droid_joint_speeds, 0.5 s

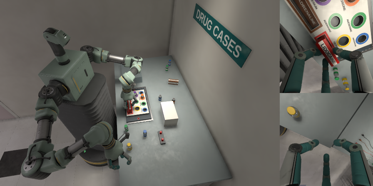R joints 82 66 -71 112 -145 115 -114, 506 -401 149, 32 -13 -94, 43 -86 27, 47, tips 0 -32 147, 27 15 147, -28 16 147. L joints 75 16 -74 112 -144 127 71, 403 2 77, -2 -6 -100, 92 39 -5, 29, tips 0 27 146, 17 -12 144, -16 -12 144. Torso joints 354. Base. Camera 689 -615 947, -20 64 -74, 97 25 -4

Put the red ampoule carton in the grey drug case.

[0.00, 0.00, 0.00, 0.00, 0.00, 0.00, 0.00, 0.67, 0.000, 0.000, 0.000, 0.000, 0.000, 0.000, 0.000, 0.000, 0.000, -0.01, 0.02, -0.01, 0.00, 0.00, -0.02, -0.01, 0.90, 0.000, 0.000, 0.000, 0.000, 0.000, 0.000, 0.000, 0.000, 0.000, 0.000, 0.000, 0.000, 0.000]
